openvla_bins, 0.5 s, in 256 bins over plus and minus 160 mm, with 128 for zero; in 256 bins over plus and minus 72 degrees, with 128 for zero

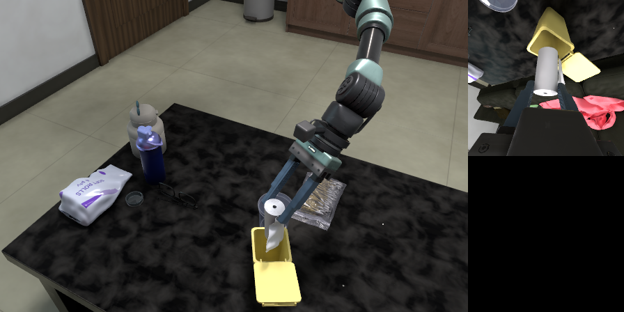R 78 95 678, -53 80 27, 52 56 -64, 40. Camera 735, 0 -75 -66

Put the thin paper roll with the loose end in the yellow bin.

125 163 158 131 132 124 117
